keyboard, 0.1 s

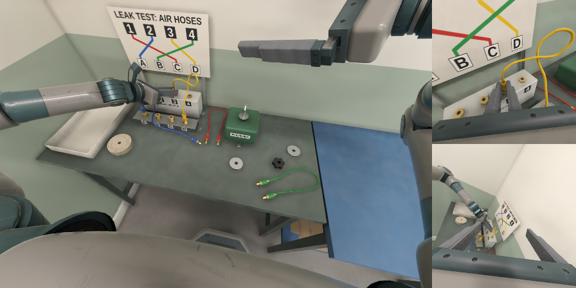R 89 103 337, -69 29 67, 54 -41 74, 128. L -186 452 605, 51 50 70, 81 1 -59, 14. Camera 1399, 0 82 58, 100 0 0

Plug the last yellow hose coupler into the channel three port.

L> x14
